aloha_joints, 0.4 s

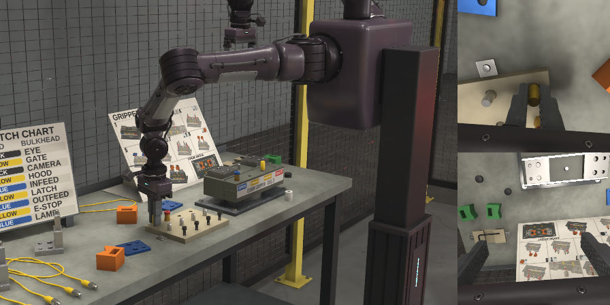R joints 139 15 -129 84 -75 49 148, 530 -122 400, 0 0 -100, 0 100 0, 110. L joints 88 59 -122 91 -57 -2 17, 451 360 22, 0 0 -100, 97 -25 0, 12. Torso joints 843. Base. Camera -737 1559 657, 59 -76 -25, -79 -62 1
[1.535, 1.034, -2.122, 1.595, -0.987, -0.034, 0.304, 0.11, 2.427, 0.270, -2.254, 1.459, -1.302, 0.849, 2.585, 1.00, 0.843, 0.000, 0.000, 0.000]

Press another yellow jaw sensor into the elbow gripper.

[1.630, 1.086, -2.083, 1.705, -1.107, -0.037, 0.300, 0.00, 2.428, 0.272, -2.253, 1.461, -1.302, 0.848, 2.585, 1.00, 0.843, 0.000, 0.000, 0.000]
